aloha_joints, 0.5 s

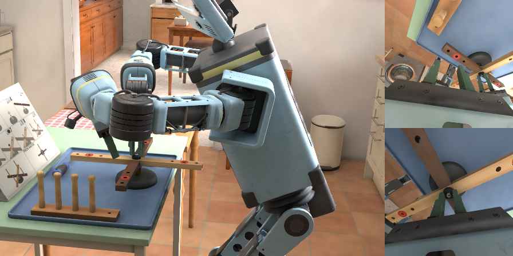R joints 121 13 -101 113 -89 79 -156, 375 4 109, 0 0 -100, 97 -26 0, 20. L joints 125 51 -96 112 116 -91 -95, 403 210 189, -31 -14 -94, 41 -91 1, 42. Torso joints 418. Base. Camera 46 1662 759, 8 -95 -32, -99 -10 4
[2.177, 0.895, -1.668, 1.957, 2.019, -1.586, -1.663, 0.38, 2.112, 0.231, -1.767, 1.964, -1.553, 1.370, -2.726, 0.18, 0.418, 0.000, 0.000, 0.000]

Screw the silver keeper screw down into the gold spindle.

[2.177, 0.895, -1.668, 1.957, 2.019, -1.586, -1.663, 0.38, 2.112, 0.231, -1.767, 1.964, -1.553, 1.370, -2.710, 0.00, 0.418, 0.000, 0.000, 0.000]
